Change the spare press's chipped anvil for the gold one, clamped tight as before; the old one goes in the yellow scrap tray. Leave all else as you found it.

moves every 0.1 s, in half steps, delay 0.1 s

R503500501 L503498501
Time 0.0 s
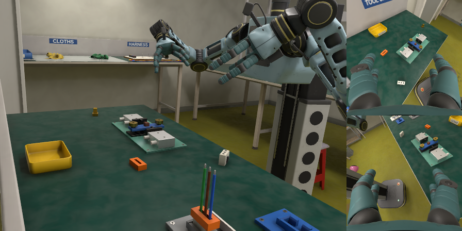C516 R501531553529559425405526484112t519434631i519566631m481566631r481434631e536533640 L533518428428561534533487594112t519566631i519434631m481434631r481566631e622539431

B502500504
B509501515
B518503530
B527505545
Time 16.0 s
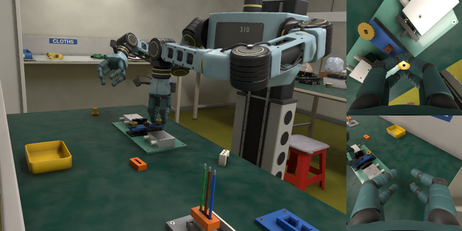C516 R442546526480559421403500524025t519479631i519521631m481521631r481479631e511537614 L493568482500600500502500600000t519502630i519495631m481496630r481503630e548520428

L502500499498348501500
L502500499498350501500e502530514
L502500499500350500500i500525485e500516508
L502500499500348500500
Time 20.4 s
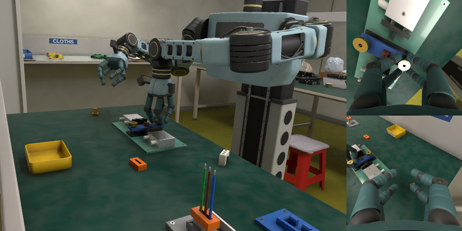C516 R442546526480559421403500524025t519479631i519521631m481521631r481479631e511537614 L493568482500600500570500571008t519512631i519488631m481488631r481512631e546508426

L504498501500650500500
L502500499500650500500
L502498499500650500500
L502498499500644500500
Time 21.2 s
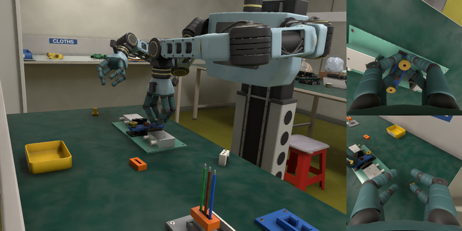C516 R442546526480559421403500524025t519479631i519521631m481521631r481479631e511537614 L493568482500600500579500439008t519512631i519488631m481488631r481512631e546505426

hold
hold
Lt500495500i500504500m500505500r500495500
L502498499
Lt500495500i500504500m500505500r500495500
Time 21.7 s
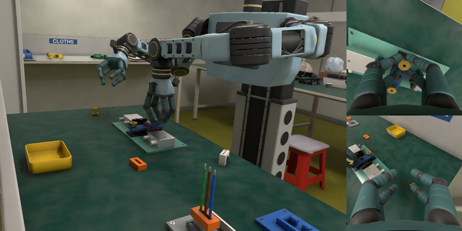C516 R442546526480559421403500524025t519479631i519521631m481521631r481479631e511537614 L493568482500600500579500439002t519508631i519490631m481491631r481510631e546505426

Lt500496500i500505500m500505500r500495500
L502500499500496500500
L502500499500486500500t500496499i500505498m500506498r500494498
L502500499500456500500t500489495i500515493m500515492r500484492e502510499
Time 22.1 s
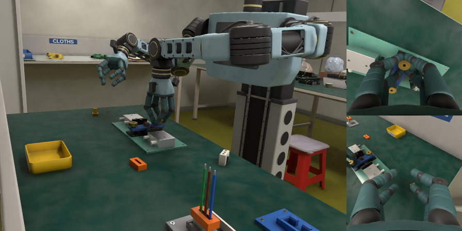C516 R442546526480559421403500524025t519479631i519521631m481521631r481479631e511537614 L493568481500600500582500443000t519506632i519493631m481494631r481507632e546505426

L502500499501414502500t500485492i500521488m500522487r500478487
L502500499501376502500t500488494i500517491m500517491r500482491
L502498499501358502500i500518490m500518490r500482490
L502498499500350500500t500486493i500520489m500520489r500480489
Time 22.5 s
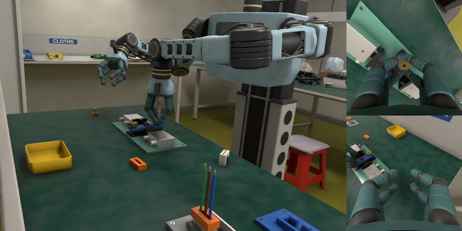C516 R442546526480559421403500524025t519479631i519521631m481521631r481479631e511537614 L493568481500600500600500509000t519505631i519494631m481495631r481506631e546507426

L502498499500350500500t500485492i500522488m500522487r500477487
L502498499500348500500t500484491i500523486m500523486r500476486
L503498501500348500500
L503500501500348500500
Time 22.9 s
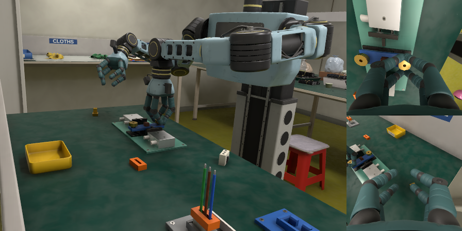C516 R442546526480559421403500524025t519479631i519521631m481521631r481479631e511537614 L493568481500600500555500583000t519504631i519494631m481495631r481505631e546509426

L503500501498348501500r500477486e501518504
L503498501498348501500
L503500501498348501500
L502500499500350500500
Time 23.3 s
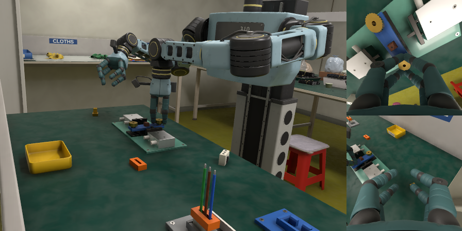C516 R442546526480559421403500524025t519479631i519521631m481521631r481479631e511537614 L493568481500600500480500598000t519504631i519494631m481495631r481505631e547511427

L502500499500350500500
L502500499500350500500
L502500499498348501500
L502500499498348501500
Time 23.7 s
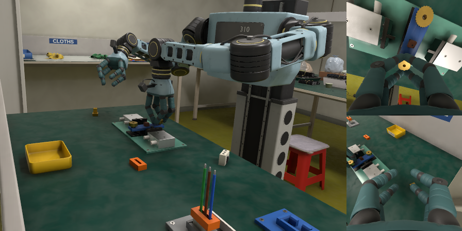C516 R442546526480559421403500524025t519479631i519521631m481521631r481479631e511537614 L493568481500600500407500537000t519504631i519494631m481495631r481505631e547514427

L502500499498348501500
L502500499500348500500e502522506
L502500499500348500500
L502500499500348500500
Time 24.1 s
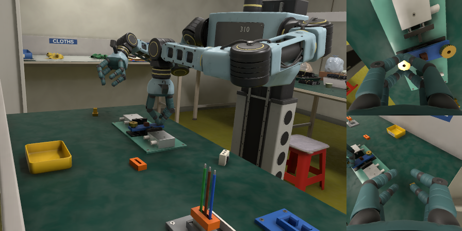C516 R442546526480559421403500524025t519479631i519521631m481521631r481479631e511537614 L493568481500600500408500460000t519504631i519494631m481495631r481505631e548517427

L502500499500350500500
L502500499500350500500e503528510
L502500499500350500500
L502500499500348500500
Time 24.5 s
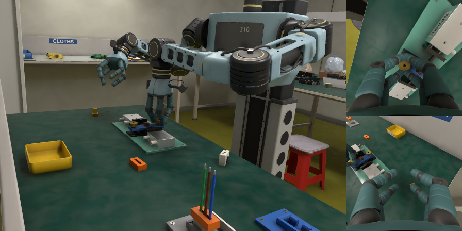C516 R442546526480559421403500524025t519479631i519521631m481521631r481479631e511537614 L493568481500600500473501404000t519504631i519494631m481495631r481505631e548522428

L502500499500348500500
L502500499500374500500
L502500499500422500500
hold
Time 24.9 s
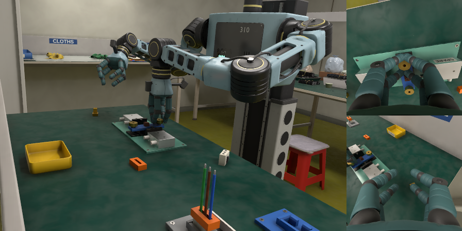C516 R442546526480559421403500524025t519479631i519521631m481521631r481479631e511537614 L493568481500600501548501412000t519504631i519494631m481495631r481505631e549525430

hold
hold
hold
L502500499500512500500t499485492i500522487
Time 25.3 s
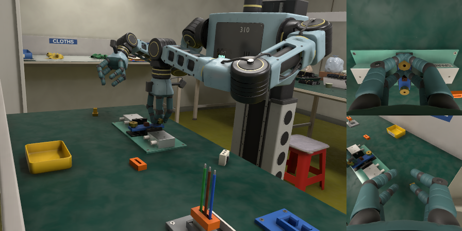C516 R442546526480559421403500524025t519479631i519521631m481521631r481479631e511537614 L493568481500600501549500413000t519504631i519494631m481495631r481505631e549526430

L502500499500530500500t499490495i500516491m500516491r500484491
L502500499500570500500t499500498i500504497m500504497r500496497
L502500499500608500500t500507500i500495500m500494500r500506500
L502500499500636500500i500494500m500493500r500506500
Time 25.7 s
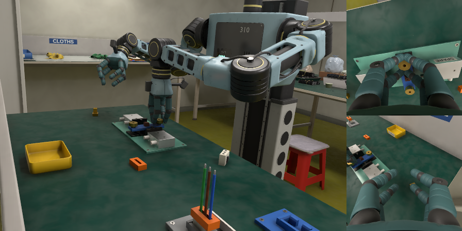C516 R442546526480559421403500524025t519479631i519521631m481521631r481479631e511537614 L493568481500600500507500400001t519508630i519492630m481492630r481508631e549524429

L502498499500646500500t500505501i500495501
L504498499500650500500t500503501m500497501
L504498501500652500500
L504498501500652500500
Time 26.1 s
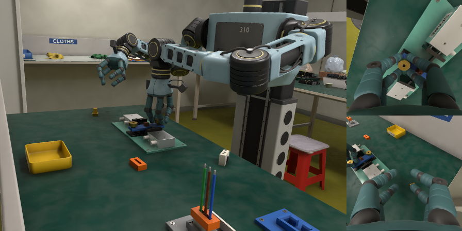C516 R442546526480559421403500524025t519479631i519521631m481521631r481479631e511537614 L493568481501600500436500423008t519512631i519488631m481488631r481512631e548519428

L503500501500652500500
L502500499502650499500
L502498499502650499500
L502498499502650499500
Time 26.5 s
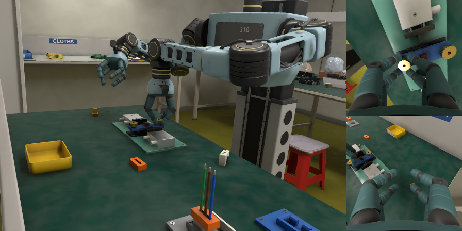C516 R442546526480559421403500524025t519479631i519521631m481521631r481479631e511537614 L493569481501600500400501502008t519512631i519488631m481488631r481512631e547515427

L502498499501652502500
L502500499501652502500
L504498499501652502500e499490498
L504498499500650500500
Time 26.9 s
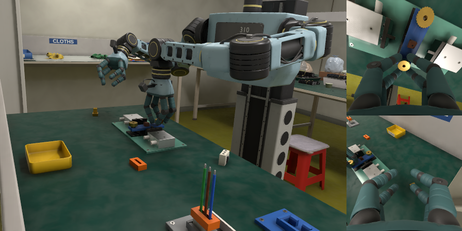C516 R442546526480559421403500524025t519479631i519521631m481521631r481479631e511537614 L493568481500600500448500585008t519512631i519488631m481488631r481512631e547512427

L504498499500650500500
L502500499500652500500
L502500499502652499500
L502498499502652499500
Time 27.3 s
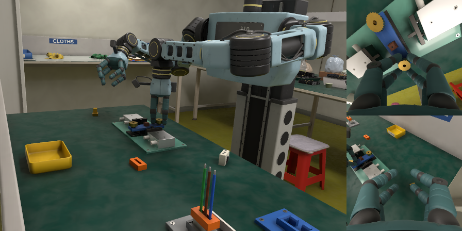C516 R442546526480559421403500524025t519479631i519521631m481521631r481479631e511537614 L493568481500600500534500594008t519512631i519488631m481488631r481512631e546510426

L502498499500650500500
L503498501500650500500
L503498501500650500500
L502500499502652499500
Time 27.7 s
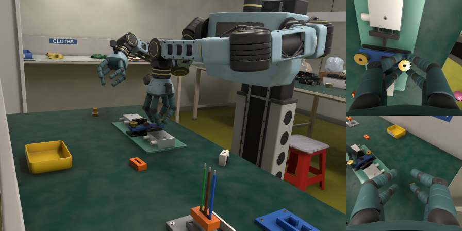C516 R442546526480559421403500524025t519479631i519521631m481521631r481479631e511537614 L493568482500600500594500533008t519512631i519488631m481488631r481512631e546507426

L502500499502652499500
L502500499502652499500
L502498499501642502500
L502498499500602500500
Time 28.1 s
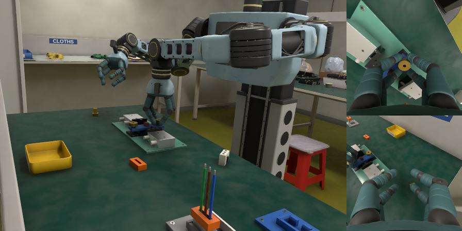C516 R442546526480559421403500524025t519479631i519521631m481521631r481479631e511537614 L493568481500600500586500450008t519512631i519488631m481488631r481512631e546506426

L504498499500554500500
hold
hold
hold
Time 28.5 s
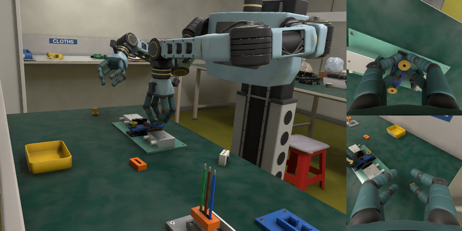C516 R442546526480559421403500524025t519479631i519521631m481521631r481479631e511537614 L493568481500600500578500438008t519512631i519488631m481488631r481512631e546505426

hold
Lt500495500i500505500m500506500r500495500
hold
Lt500494500i500505500m500506500r500495500
Lt500495500i500505500m500504500r500495500
L503500501500494500500t500496498i500507497m500507497r500494497
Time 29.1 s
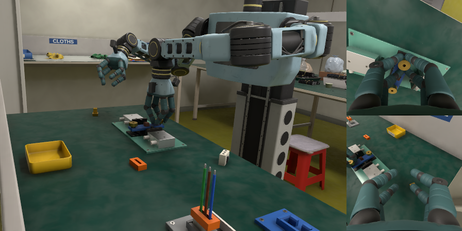C516 R442546526480559421403500524025t519479631i519521631m481521631r481479631e511537614 L493568481500600500578500438000t519507632i519492632m481493632r481508631e546505426

L503500501500486500500t500494496i500511494m500512494r500489495
L503500501500456500500t500487494i500519490m500520490r500481491
L504498501500414500500r500482491
L504498501500376500500
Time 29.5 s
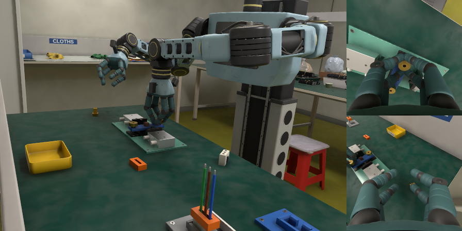C516 R442546526480559421403500524025t519479631i519521631m481521631r481479631e511537614 L493568482500600500587500450000t519505631i519494631m481495631r481506631e546506426

L504498501500356500500t499488494i500519490m500519489r500482490e502514499
L503500501498350501500t499487493i500521489m500522488r500480489
L503500501498348501500t500486492i500523487m500524486r500478487
L502498499498348501500t500485492i500523486m500523486r500479487
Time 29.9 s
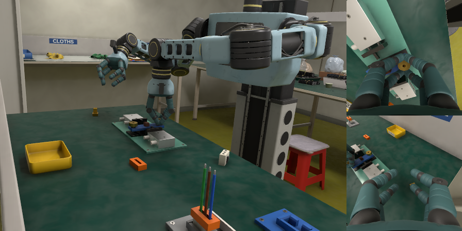C516 R442546526480559421403500524025t519479631i519521631m481521631r481479631e511537614 L493569481500600500595500530000t519503630i519496630m481497631r481503630e546508426

L502498499501348502500i500522487
L502498499501348502500
L503498501501348502500
L503498501500348500500e501518504
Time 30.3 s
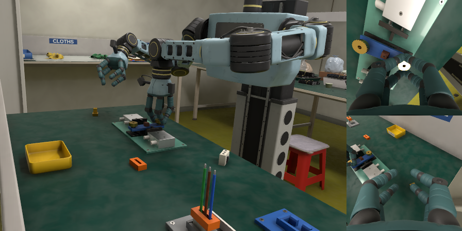C516 R442546526480559421403500524025t519479631i519521631m481521631r481479631e511537614 L493568481500600500536500593000t519503630i519496630m481496631r481503630e547509426

L502498499500348500500
L502500499500348500500
L502500499498348501500
L503500501497348499500
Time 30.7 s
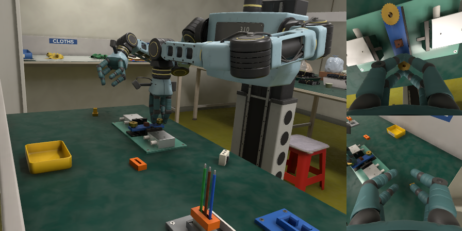C516 R442546526480559421403500524025t519479631i519521631m481521631r481479631e511537614 L493568482500600500450500587000t519503630i519496631m481496631r481503630e547512426

L502500499499348498500
L502500499500348500500
L504500501500348500500
L504500501498348501500e504526505
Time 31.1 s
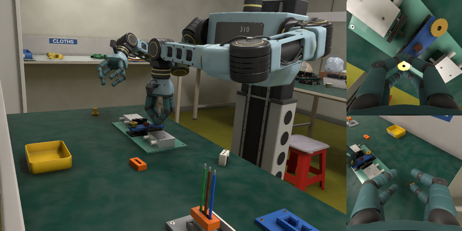C516 R442546526480559421403500524025t519479631i519521631m481521631r481479631e511537614 L493568481500600500400500504000t519503630i519495631m481496632r481502629e547515427

L504500501500348500500
L504500501500348500500t499487493m500524485r500481489
L503500501500348500500
L503500501500348500500
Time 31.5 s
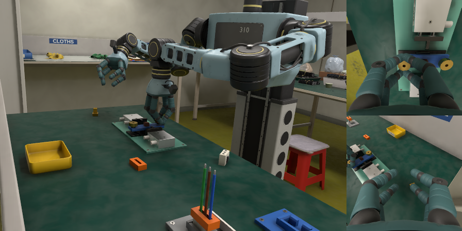C516 R442546526480559421403500524025t519479631i519521631m481521631r481479631e511537614 L493568481500600500426500432000t519503630i519496631m481495632r481502629e548519428

L503500501500348500500t500486492r500481488
L503500501500348500500r500480488
L503500501500348500500
L503500501500374500500
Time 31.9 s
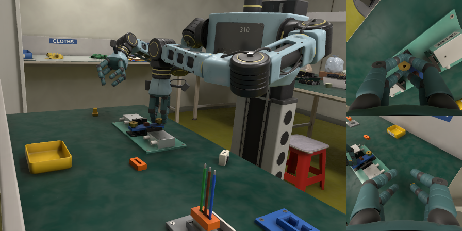C516 R442546526480559421403500524025t519479631i519521631m481521631r481479631e511537614 L493568481500600500518500402000t519504630i519497630m481495632r481502629e549523429

L503500501500422500500
hold
hold
Lm500525484
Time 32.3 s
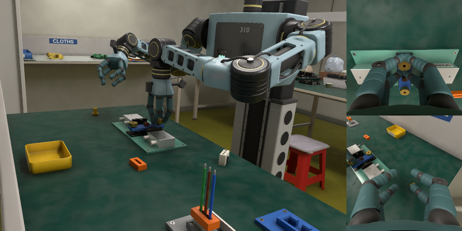C516 R442546526480559421403500524025t519479631i519521631m481521631r481479631e511537614 L493568481500600501550500413000t519505630i519496631m481494632r481502629e549525430

hold
L503500501500502500500
L504500501500512500500t499490495i500516491m500520489r500487493
L504498501500530500500t499499499i500503497m500506495r500500499
L503498501500570500500t500506500i500494499m500496498r500508501
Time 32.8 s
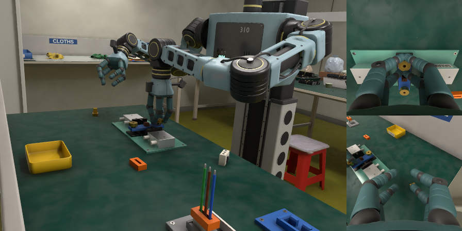C516 R442546526480559421403500524025t519479631i519521631m481521631r481479631e511537614 L493568481500600501545500410000t519506631i519494631m481493632r481503629e549525430

L503500501500608500500t500506500i500494500m500495498r500509501
L504498499500636500500m500496500r500507502
L504500499501646502500t500503501r500506502
L501498497501650502500r500503501
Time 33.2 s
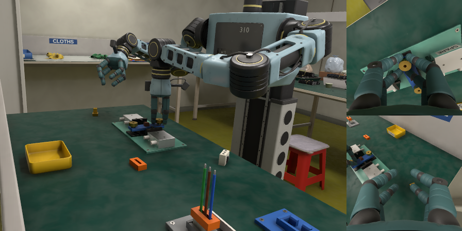C516 R442546526480559421403500524025t519479631i519521631m481521631r481479631e511537614 L493568482501600500487500401006t519511631i519489631m481489631r481511631e548521428

L502500499500652500500r500501500
L502498499500652500500r500499500
L502498499500652500500
L502498499500650500500e497486499
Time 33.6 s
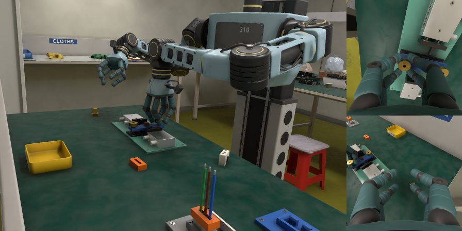C516 R442546526480559421403500524025t519479631i519521631m481521631r481479631e511537614 L493569482500600500414500448007t519512631i519489631m481488631r481513631e547516427

L504498499500650500500
L504500501500650500500
L502500499502652499500
L502498499502652499500
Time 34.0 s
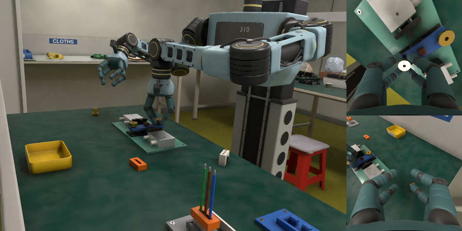C516 R442546526480559421403500524025t519479631i519521631m481521631r481479631e511537614 L493569482500600499410501544007t519512631i519489631m481488631r481512631e547514427

L502498499502652499500
L502498499501650502500
L502498499501650502500
L504498499501650502500
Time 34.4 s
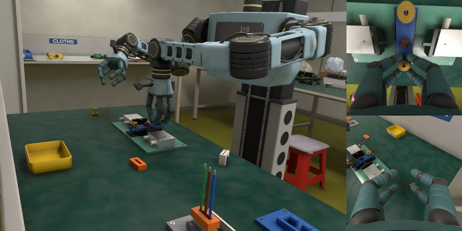C516 R442546526480559421403500524025t519479631i519521631m481521631r481479631e511537614 L493569482500600500467500594007t519512631i519489631m481488631r481512631e546511426

L502498499500652500500
L502500499500652500500
L503500501500652500500
L502498499502650499500
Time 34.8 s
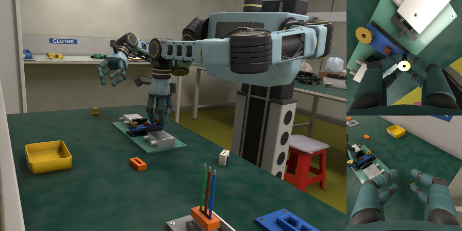C516 R442546526480559421403500524025t519479631i519521631m481521631r481479631e511537614 L493569482500600499553501585007t519512631i519489631m481488631r481512631e546508426

L504498499502650499500
L504500499500650500500
L502500499500652500500
L502498499500652500500
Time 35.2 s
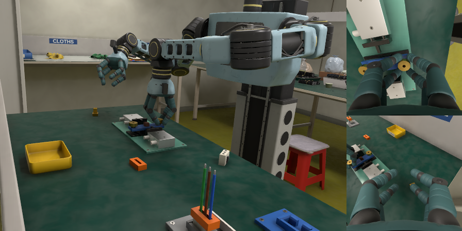C516 R442546526480559421403500524025t519479631i519521631m481521631r481479631e511537614 L494569481500600500599500513007t519512631i519489631m481488631r481512631e546506426

L502498499500644500500
L503498501500602500500
L503500501500554500500
hold
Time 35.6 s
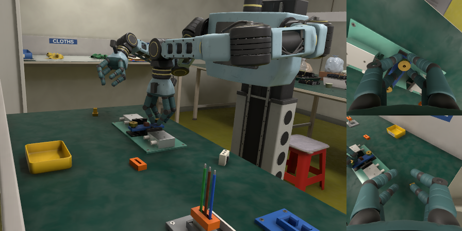C516 R442546526480559421403500524025t519479631i519521631m481521631r481479631e511537614 L493568482500600500581500442007t519512631i519489631m481488631r481512631e546505426

hold
hold
L504498499
Lt500494500i500504501m500506500r500494500
hold
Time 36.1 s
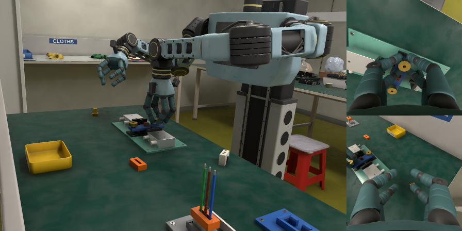C516 R442546526480559421403500524025t519479631i519521631m481521631r481479631e511537614 L493568482500600500579500438006t519511631i519489631m481489631r481511632e546505426

Lt500494500i500505500m500506500r500494500
Lt500498499i500503499m500504499r500496499
L502500499500494500500t500493497i500511495m500511495r500488495
L502500499500486500500t500488494i500517491m500517491r500482491
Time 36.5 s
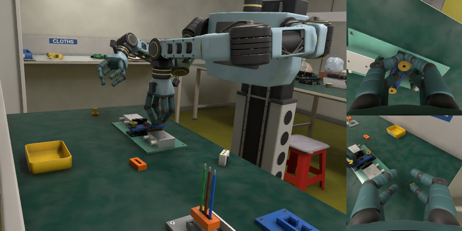C516 R442546526480559421403500524025t519479631i519521631m481521631r481479631e511537614 L493568481500600500579500439000t519506631i519493631m481493631r481506632e546505426

L502498499500456500500t500488494i500518491m500518490r500482490
L502498499500414500500e502512499
L504498499500376500500m500515492r500485492
L504498499500356500500t500489494i500518490m500516491r500484491
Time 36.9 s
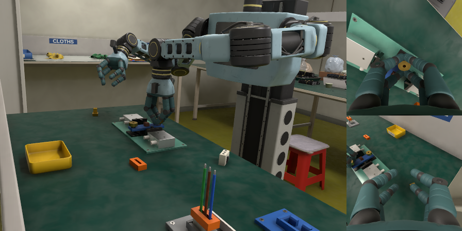C516 R442546526480559421403500524025t519479631i519521631m481521631r481479631e511537614 L493569481500600500599500487000t519505630i519494631m481496630r481503630e546507426

L503498501500350500500t500487494i500520489m500519490r500482490
L503498501498350501500t499486493i500522488m500521488r500480488
L503498501498348501500t499485492i500523486m500522487r500479487
L502498499498348501500
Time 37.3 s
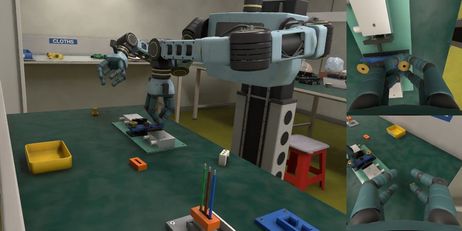C516 R442546526480559421403500524025t519479631i519521631m481521631r481479631e511537614 L493568481500600500573500569000t519505630i519494631m481496630r481503630e546508426

L502498499501348502500t500485492
L502498499501348502500
L502498499501348502500
L502498499500348500500e501518504
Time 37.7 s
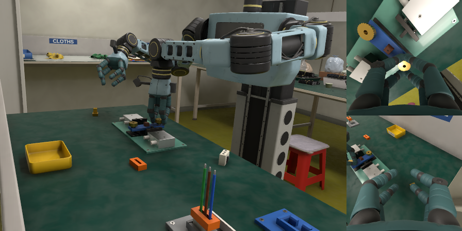C516 R442546526480559421403500524025t519479631i519521631m481521631r481479631e511537614 L493568481500600500503500600000t519505630i519494631m481496630r481503630e547510426

L503498501500348500500
L502498499497350499500
L502498499498350501500
L502498499500348500500
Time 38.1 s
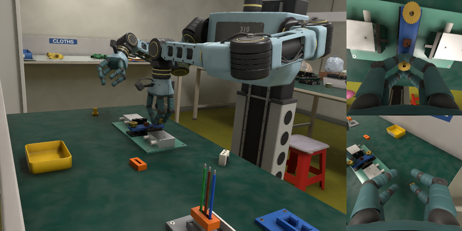C516 R442546526480559421403500524025t519479631i519521631m481521631r481479631e511537614 L493568481500600500424500565000t519505630i519494631m481496630r481503630e547513427

L502498499500348500500
L502498499500348500500
L504498499500348500500
L502498499498348501500e500524508
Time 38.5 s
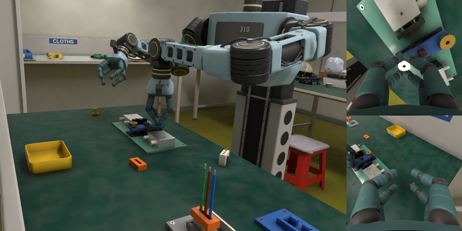C516 R442546526480559421403500524025t519479631i519521631m481521631r481479631e511537614 L493568481500600500402500482000t519505630i519494631m481496631r481503630e547515427

L504498499500348500500
L504498499500348500500
L504498499500348500500
L502498499500350500500
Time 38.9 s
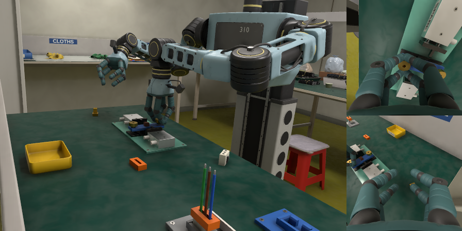C516 R442546526480559421403500524025t519479631i519521631m481521631r481479631e511537614 L493568481500600500463500407000t519505630i519494631m481495631r481503630e548520428

L503498501500350500500
L504498501500348500500
L504498501500374500500
L504500499500422500500
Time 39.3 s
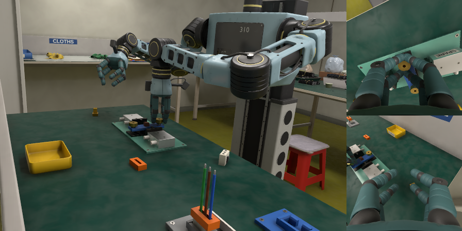C516 R442546526480559421403500524025t519479631i519521631m481521631r481479631e511537614 L493568481500600500536500407000t519505630i519494631m481495631r481503630e549524429

hold
Lt500487494i500520489m500519489r500483490
L503498501t500490495i500517491m500516491r500486492
Lt500489494m500517490r500485491
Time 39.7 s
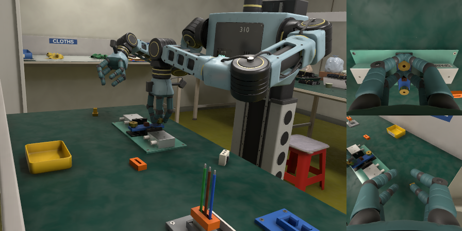C516 R442546526480559421403500524025t519479631i519521631m481521631r481479631e511537614 L493568481500600500550500413000t519505631i519494631m481496631r481503630e549524429

L503498501500502500500t500490495i500516491m500516491r500486492
L504498499500512500500t499494496i500511494m500510494r500491495
L504498499500528500500t499501499i500502498m500500498r500501499
L504498501500566500500t500506500i500495500m500493500r500508501
L503498501500602500500t500506501i500494500m500491501r500510501
